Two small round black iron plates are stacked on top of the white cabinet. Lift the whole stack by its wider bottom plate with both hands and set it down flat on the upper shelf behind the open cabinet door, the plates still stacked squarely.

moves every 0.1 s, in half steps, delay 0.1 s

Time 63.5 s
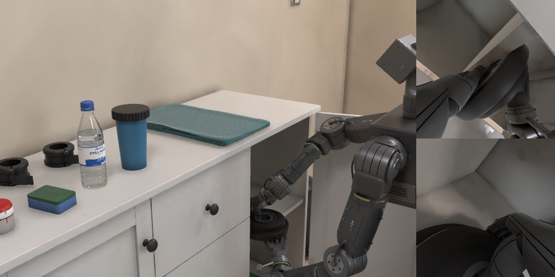C520 R532729680488599512427484566064t509498604i519574605m503575606r490579602l477567592e612654694 L554724654504409541503459409024t547413562i522379581m509373587r485379582l467395570e593707573

R437484557529500536500t501509501i500508500m500507500r500504500l500503500 Lm499509508
R436486558531500535500t501512501i500505500m500505500r500503500l500503500 Li500499499m497508508
R436488558527500530500t502512501i500505500m500506500r500506500l500507500e491536464 Li501500500m495508508
R434490559519500523500t504509501i500508499m500507500r500506500l500513497e492542459 L503498498502500499500t500499500i500500499
R434492559514500515500t505504502i499506499m500505499r500505500l500513496e493546453 L502500496500500500500i500500499m495507508
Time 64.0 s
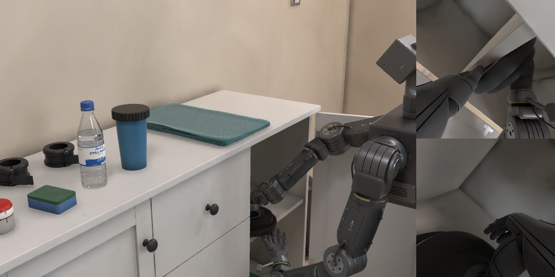C520 R520727690471592527432460562081t508491603i519587605m503586606r489587603l477576591e610658688 L553724654504409540503460409024t547413562i523379581m509373587r485379582l467395570e593707573

R443496555t506505502m500503499e491542452 L499506486497500500500i500501500m497507507
R456500545t506509503i499500500e489536451 L498516474492500499500i500500501m497497498
R469502535t507517506e492528459 L496528458484500499500m498495495
Rt506520506i500499500e496520471 L495534449482500499500m499495495
R496500511t505523507i500498501 L494536445480500500500i500500499
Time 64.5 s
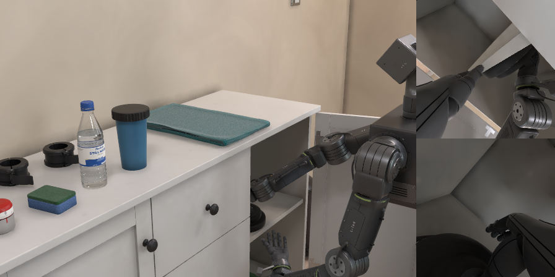C520 R512726696468590529433457560081t512480599i518588604m503589605r489590603l477584588e609664682 L553727649504411546503454411022t546412562i522379581m504376591r485379582l467395570e594707568

R506496501t505527508i500497501m500499500r500499500 L493532450483500500500m500496496
R512494496t505529507i500497501m500498500r500498500e512512516 L495524464487500500500i500499498
R511494494502502503500t504528506m500496500r500497500e512514513 L498514477i500499499
R508494497t503525504r500497500e510512507 L500508487496500501500i500498498m500497497
Lm500498497
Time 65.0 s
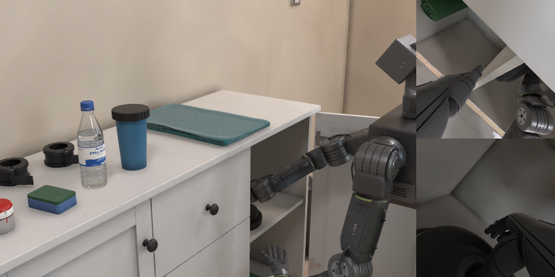C520 R513726696468590530433456561074t515499606i518585606m503586605r489586603l477584587e611666684 L552732642504415553503447415024t546412562i522380582m504372587r485379582l467395570e594707561

Li500498498m500497497
Rt501513501 Lm500500499
Rt501511501 L500498500
Rt500509500 Lm500501501
Rt500507500
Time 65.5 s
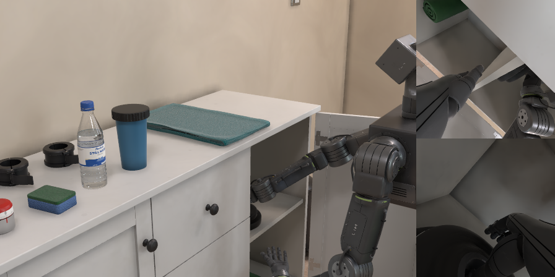C520 R513725695467590530434456561070t515502606i518585606m503585605r489586603l477584587e611666684 L552732642504416553503447416025t546412562i522379581m504371585r485379582l467395570e594707561

Rt499505500
Rt499503500 L501498502
Rt499501500
R501496502t499500500
Rt498499500
Rt498498500
Rt498497500
Rt499496499
Rt500496499
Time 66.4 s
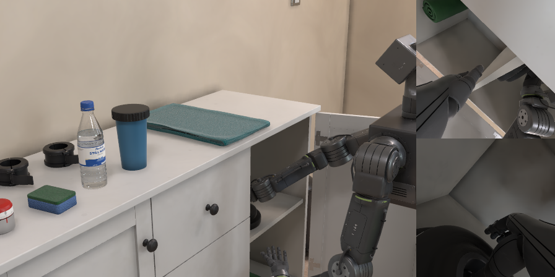C520 R513725696467590530434456561074t512498606i518585606m503585605r489586603l477584587e611666684 L552732642504416553503447416025t546412562i522379581m504371586r485379582l467395570e594707561

R502496499t501492498i500504499m500504500r500504500l499504498
R502494499
R502482499
R503466500
R504450499
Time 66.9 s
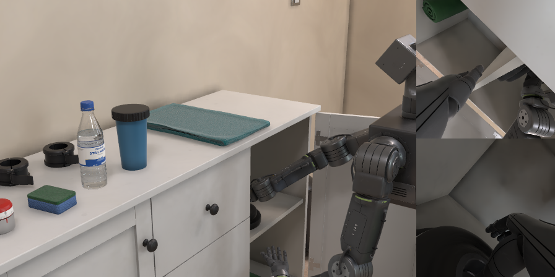C520 R513724696467590530434456561081t513490603i518589604m503589605r489590603l476588586e612665685 L552732642504416553503447416025t546412562i522379581m504371586r485379582l467395570e594707561

R504438499
R506440498
R508450494500502500500
R519464488499504498500
R533474478496510498500
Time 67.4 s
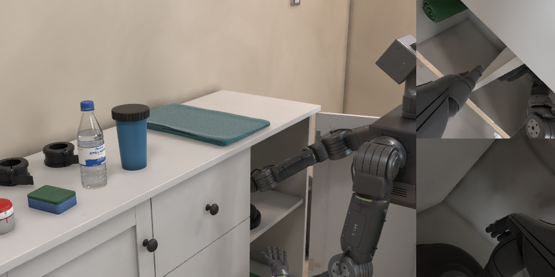C520 R514714695467590530434456561081t513490603i518589604m503589605r489590603l476588585e613661691 L552732642504416553503447416025t546412562i522379581m504371586r485379582l467395570e594707561

R551478465495516496500
R568480454492522493500
R563478431491518494500e492460513
R559482446491516494500e462382509
R554486465494516495500e449360498
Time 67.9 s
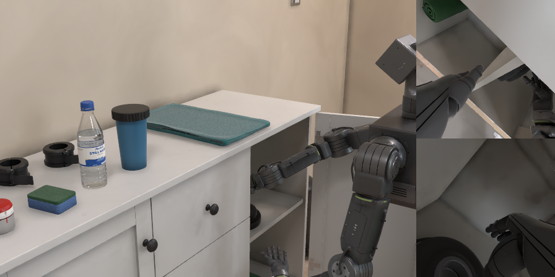C520 R524710687472592529440460569081t513490603i518589604m503589605r489590603l476588585e614657694 L552732642504416554503447416025t546412562i522379581m504371586r485379582l467395570e594707561

R551490485497518492500e460372493
R552490489497518492500e465394479
R557486473495520494500e463390463
R569482459492522493500e461378444
R573480458492524493500e465388439
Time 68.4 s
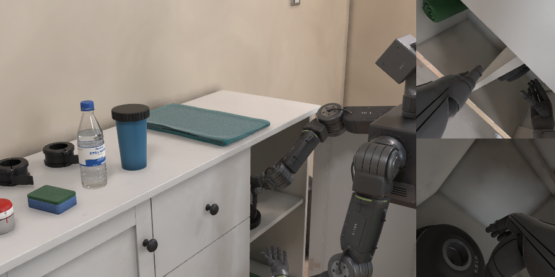C520 R533708681478593528446464576081t513490603i518589604m503589605r489590603l476588585e606634690 L552732642504416553503447415025t546412562i522379581m504371586r485379582l467395570e594707561

R569482462494522492500e474406442
R553486473495518494500e484434455
R536492481
hold
R509496496
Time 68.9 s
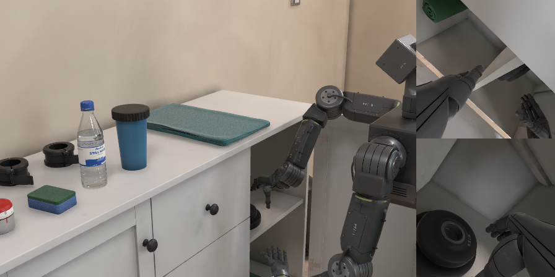C520 R544705675484595527454469583081t513490603i518589604m503589605r489590603l476588585e602621683 L552732642504416553503447415025t546412562i522379581m504371586r485379582l467395570e594707561

hold
hold
hold
hold
hold
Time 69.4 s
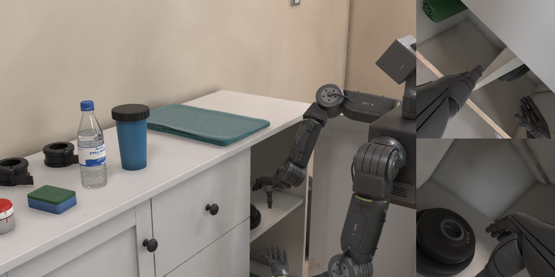C520 R545705674485595527454469583081t513490603i518589604m503589605r489590603l476588585e602620682 L552732642504416553503447416025t546412562i522379581m504371586r485379582l467395570e594707561

hold
hold
hold
hold
hold
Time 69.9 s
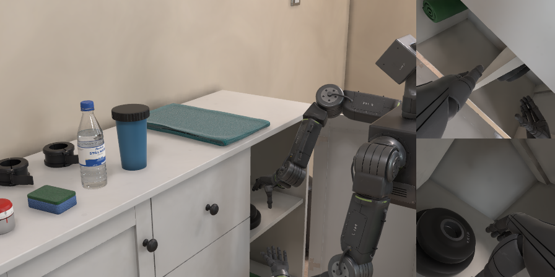C520 R545705674485595527454469583081t513490603i518589604m503589605r489590603l476588585e602620682 L552732642504416553503447416025t546412562i522379581m504371586r485379582l467395570e594707561

done
